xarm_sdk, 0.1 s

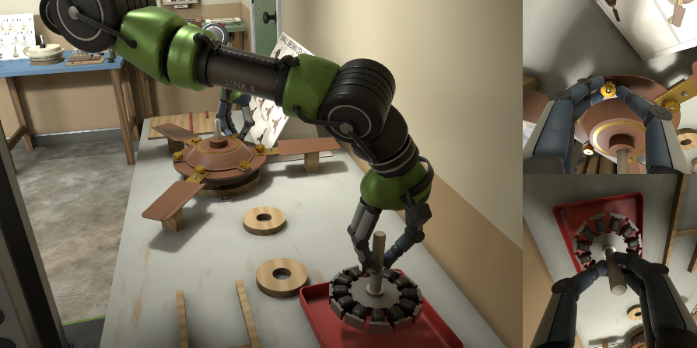R 576 -529 130, -11 0 -99, -99 4 11, 2, tips 0 -10 144, 12 11 146, -12 8 147. L 488 107 87, -4 5 -100, 60 -80 -6, 15, tips 0 17 146, 12 -16 147, -12 -16 147. Base. Camera 312 -995 526, 19 87 -45, 97 -23 -4
right.set_servo_cartesian([575.7, -529.1, 130.0, 173.8, -0.3, -92.3])
right.set_gripper_position(14)
right.move_thumb(0.0, -9.9, 144.3)
right.move_index(11.5, 10.8, 145.8)
right.move_middle(-11.5, 7.7, 146.5)
left.set_servo_cartesian([487.8, 107.4, 86.8, -176.4, 0.1, 36.7])
left.set_gripper_position(104)
left.move_thumb(0.0, 16.7, 145.9)
left.move_index(11.5, -15.7, 147.4)
left.move_middle(-11.5, -15.9, 146.8)
base.move(0.0, 0.0, 0.0)

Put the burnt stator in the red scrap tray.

right.set_servo_cartesian([576.2, -528.9, 134.4, 173.7, -0.4, -92.3])
right.set_gripper_position(0)
right.move_thumb(0.0, 15.4, 130.1)
right.move_index(11.5, -15.1, 129.9)
right.move_middle(-11.5, -14.6, 134.6)
left.set_servo_cartesian([486.9, 107.6, 85.2, -176.3, 0.2, 26.2])
left.set_gripper_position(3)
left.move_thumb(0.0, 10.7, 142.9)
left.move_index(11.5, -8.7, 144.4)
left.move_middle(-11.5, -10.9, 144.8)
base.move(0.1, 0.0, 0.0)
